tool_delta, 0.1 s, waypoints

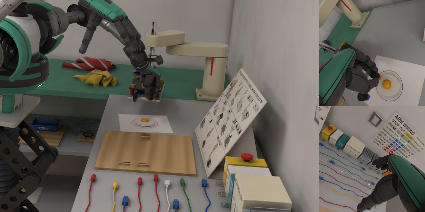R -94 257 1175, 0 100 0, 100 0 -7, 96, tips 15 -12 123, 21 106 124, 4 106 125, -13 107 122, -28 104 102. L 12 594 1971, 0 100 0, -57 0 -82, 11, tips 15 -33 124, 24 -59 126, 6 -59 124, -10 -40 60, -21 -40 54. Base. Camera 713, 2 31 95, 100 -8 0

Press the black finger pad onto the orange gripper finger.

R500500500500500500500t500500500i500500500m500500500r500500500l500500500 L500500500500500500489t501491497i499507498m500502499r500500497l500500498 B500500500
